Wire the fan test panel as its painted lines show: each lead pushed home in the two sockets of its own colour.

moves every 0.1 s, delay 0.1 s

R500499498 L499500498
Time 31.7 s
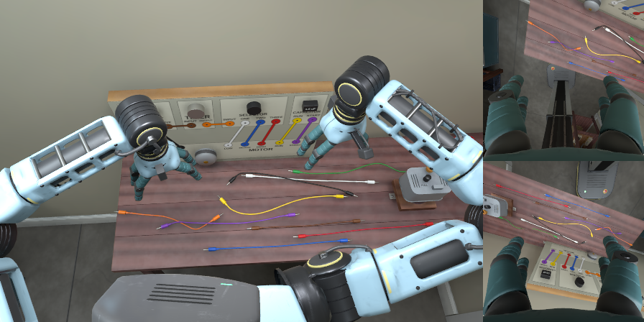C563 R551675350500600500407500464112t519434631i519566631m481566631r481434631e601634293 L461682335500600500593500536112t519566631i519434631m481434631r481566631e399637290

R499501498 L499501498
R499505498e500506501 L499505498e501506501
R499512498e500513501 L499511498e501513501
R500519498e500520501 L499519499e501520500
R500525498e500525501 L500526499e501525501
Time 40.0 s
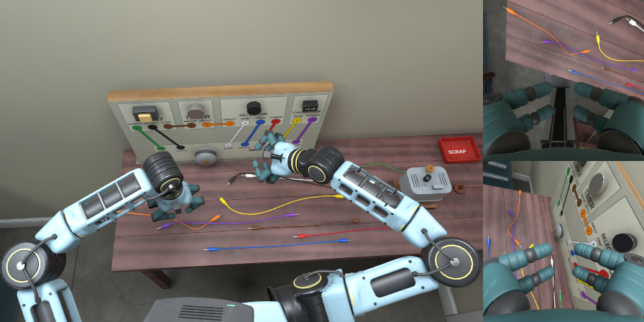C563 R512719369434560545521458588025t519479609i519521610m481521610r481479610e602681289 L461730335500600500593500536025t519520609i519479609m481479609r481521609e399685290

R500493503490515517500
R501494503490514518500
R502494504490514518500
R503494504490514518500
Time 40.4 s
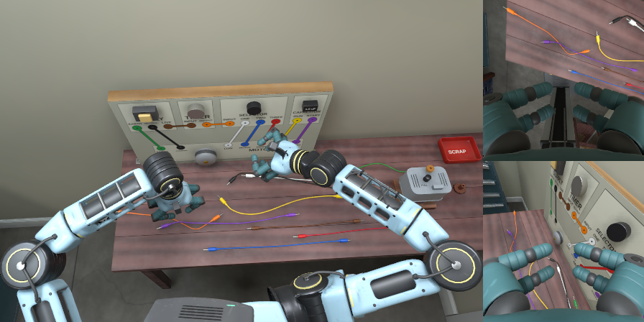C563 R512716371431552550542473587025t519479609i519521610m481521610r481479610e601679287 L461730335500600500593500536025t519520609i519479609m481479609r481521609e399685290

R503495504490514517500
R503496503491512515500
R502497502493509512500
R501498501495506508500
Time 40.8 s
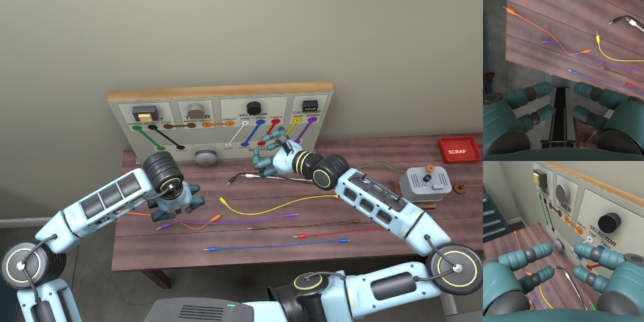C563 R513715373429545555558492581025t519479609i519521610m481521610r481479610e601678285 L461730335500600500593500536025t519520609i519479609m481479609r481521609e399685290

hold
R500499499
R500499498500500500500
hold
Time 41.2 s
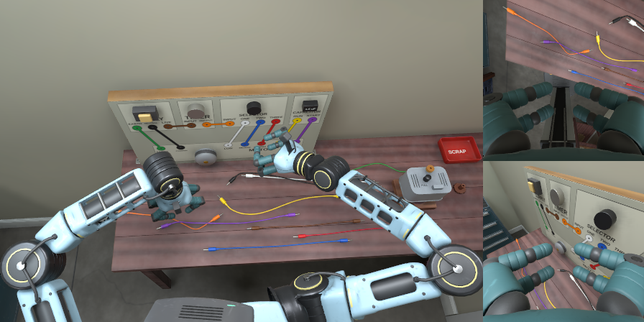C563 R514714373429542557563500578025t519479609i519521610m481521610r481479610e601678284 L461730335500600500593500536025t519520609i519479609m481479609r481521609e399685290

hold
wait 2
R499498498 L499499498
R498498497
L499499497
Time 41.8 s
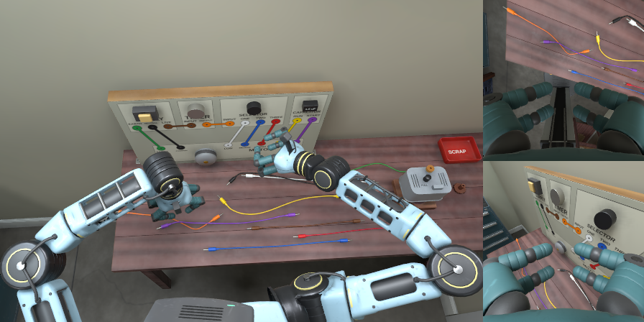C563 R514714373429542556562500578025t519479609i519521610m481521610r481479610e602678284 L461730335500600500593500536025t519520609i519479609m481479609r481521609e399685290

hold
L499499498
hold
hold
L499500498500500499500
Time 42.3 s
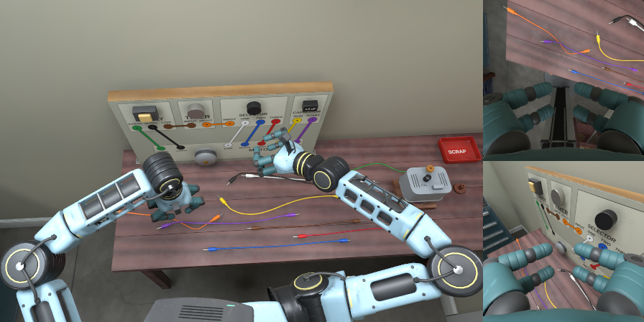C563 R513714373429542556562500578025t519479609i519521610m481521610r481479610e601678284 L460729334500600500593500536025t519520609i519479609m481479609r481521609e399685290

L500500496498499496500
L502500492496496491500
L504498487492492484500e484510494
L507495481487488476500e477513490
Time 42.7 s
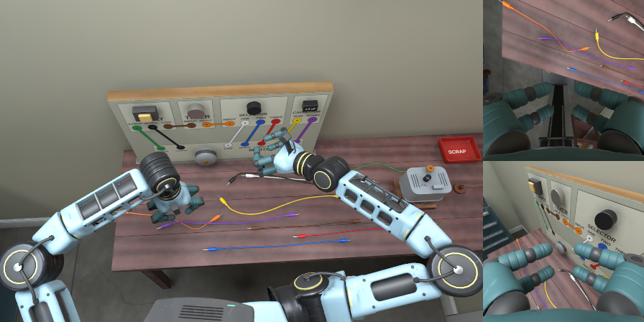C563 R514714373429542556562500578025t519479609i519521610m481521610r481479610e601678284 L461729333506600497592496538025t519520609i519479609m481479609r481521609e398686289

L507488477482484468500e468519484
L507479474478480460500e462525479
L504466474473475453500e456531471
L498451477468470448500e453533462
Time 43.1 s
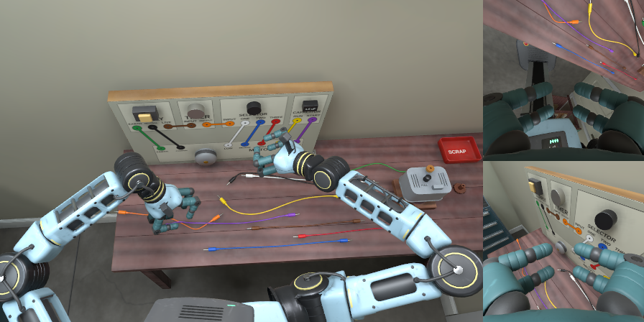C563 R513714373429542556562500578025t519479609i519521610m481521610r481479610e601678284 L464725326541590483578475557025t519520609i519479609m481479609r481521609e389691285

Re499497500 L486436483463466443500e452536452
L470422491458462440500e453536442
L449414500453460437500e456534432
L426411508448459436500
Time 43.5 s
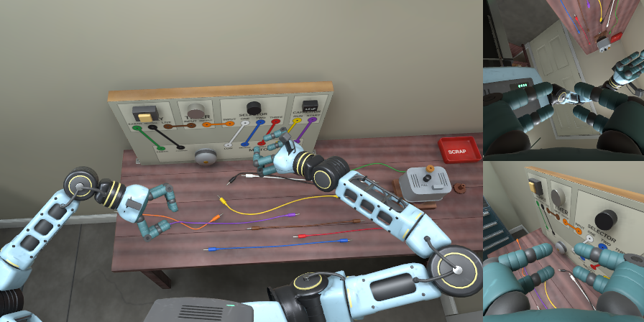C563 R513714373429542556562500578025t519479609i519521610m481521610r481479610e601678284 L461704321590540482531470590025t519520609i519479609m481479609r481521609e373701271

L403415514445459434500
L383426517443461434500
L368443517443463433500
L361461513443466433500
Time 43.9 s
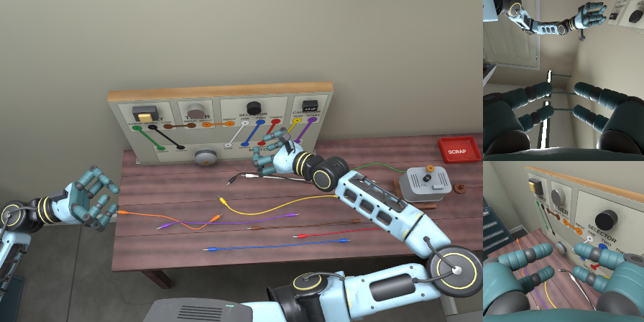C563 R513714373429542556562500578025t519479609i519521610m481521610r481479610e601678284 L431676327593472524483526595025t519520609i519479609m481479609r481521609e362710245

L365481508443469433500
L380500505442475432500
L403519505441481429500
L429538504441486427500e518471452
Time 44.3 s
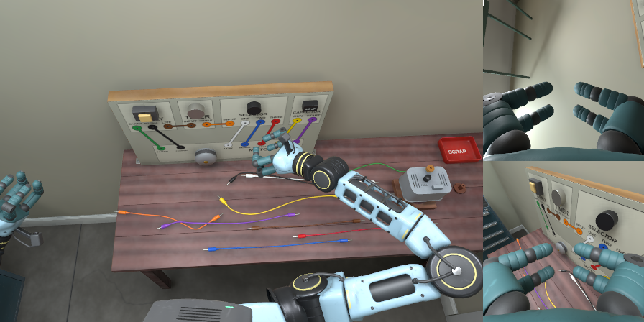C563 R513714373429542556562500578025t519479609i519521610m481521610r481479610e601678284 L389669331546453575500585553025t519520609i519479609m481479609r481521609e362706217

L454554500443490426500e518470462
L476565494446493429500e518471469
L493570487449494434500
L505567480454494441500
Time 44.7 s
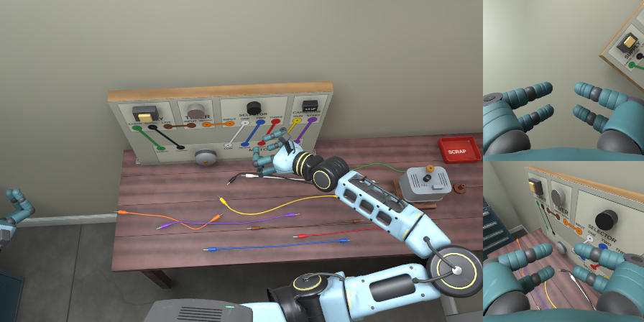C563 R513714373429542556562500578025t519479609i519521610m481521610r481479610e601678284 L373686333511488599566575502025t519520609i519479609m481479609r481521609e367697203

L512562476459494448500
L515553474464494456500e512482487
L515542476470495464500e509485491
L514531479477496473500
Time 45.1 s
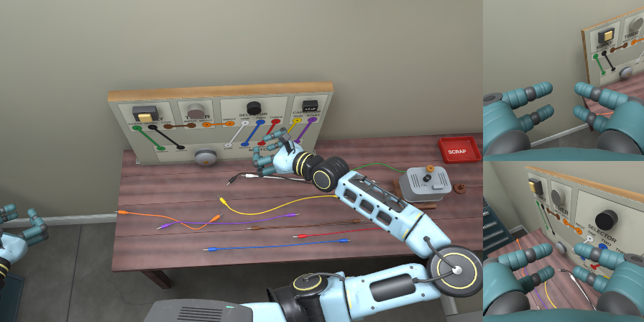C563 R513714373429542556562500578025t519479609i519521610m481521610r481479610e601677284 L376707326509528596596523484025t519520609i519479609m481479609r481521609e372691197

L511520485484498482500
L507511490491499490500
hold
hold
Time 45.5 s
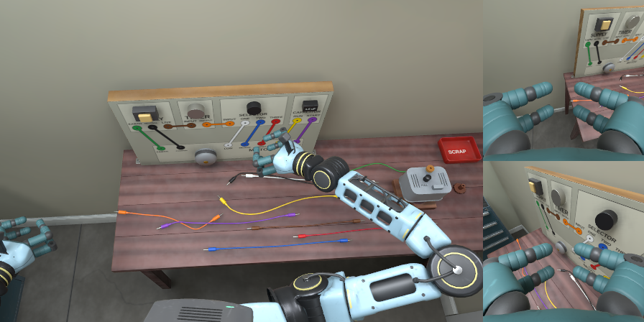C563 R513714373429542557562500578025t519479609i519521610m481521610r481479610e601677284 L379714321513542590599501485025t519520609i519479609m481479609r481521609e373688195

L501500499
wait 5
L501499499
hold
hold
Lm500502501r500498501
Lm500505504r500495504
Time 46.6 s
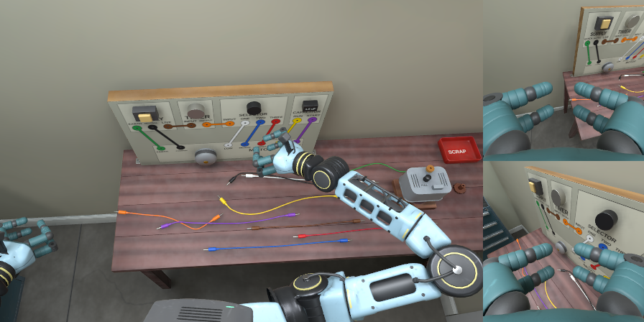C563 R513714373429542557562500578025t519479609i519521610m481521610r481479610e601677284 L379714321514542590599500485025t519520609i519479609m481479609r481521609e373688195

Lm500505503r500495503
Lm500505503r500495503
Lm500506503r500494503
Lm500506503r500494503
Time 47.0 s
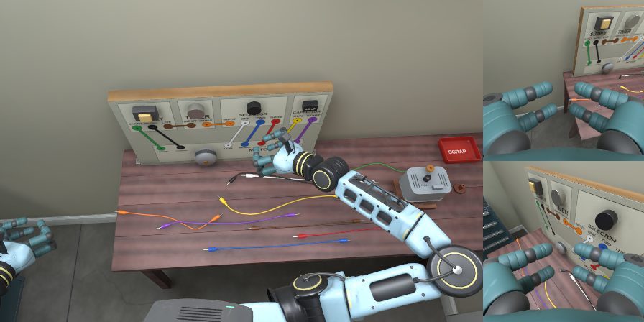C563 R513714373429542557562500578025t519479609i519521610m481521610r481479610e601677284 L379714321514542590599500485025t519520609i519479609m481484613r481516613e373688195

Lm500506503r500494503
Lm500506502r500494502
Lm500506502r500494502
Lm500506502r500494502
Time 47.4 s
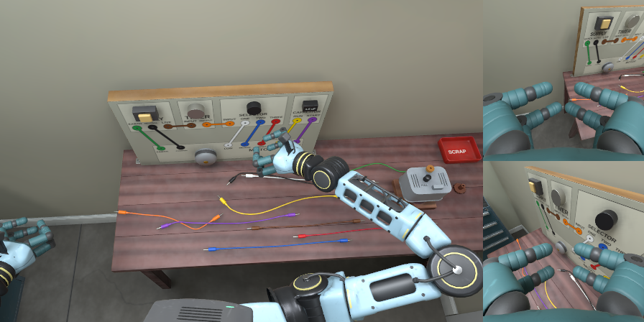C563 R513714373429542557562500578025t519479609i519521610m481521610r481479610e601677284 L379714321514542590599500485025t519520609i519479609m481491616r481509616e373688195

Lm500505502r500495502
Lm500503503r500497503
Lm500501503r500499503
Lm500499504r500501504
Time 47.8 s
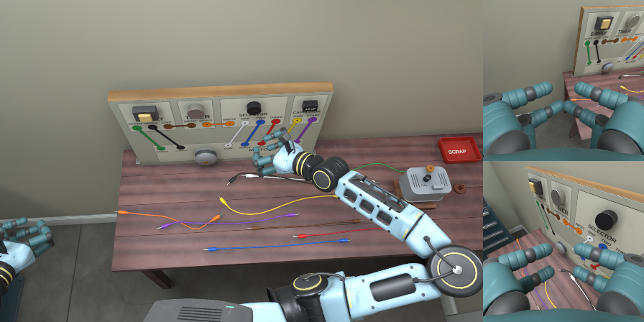C563 R513714373429542557562500578025t519479609i519521610m481521610r481479610e601677284 L379714321514542590599500485025t519520609i519479609m481493621r481507621e373688195

Lm500498504r500502504
Lm500501503r500499503
Lm500496504r500503504
Lm500495504r500505504
Lm500494504r500506504
Lm500494504r500506504
